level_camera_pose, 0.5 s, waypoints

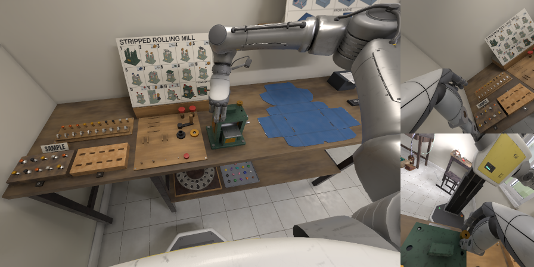R 77 424 425, 1 100 0, -19 0 -98, 17, tips 16 34 134, 26 67 135, 7 67 134, -11 46 60. L -568 157 219, 0 100 0, 16 0 -99, 104, tips 9 10 133, 25 -112 135, 6 -113 135, -11 -113 131. Base. Head -9 51. Camera 602, 0 78 62, 100 0 0
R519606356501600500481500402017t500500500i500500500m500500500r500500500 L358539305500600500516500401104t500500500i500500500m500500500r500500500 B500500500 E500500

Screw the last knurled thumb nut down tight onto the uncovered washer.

R520606356500600500411500454002t500524492i498489496m500492496
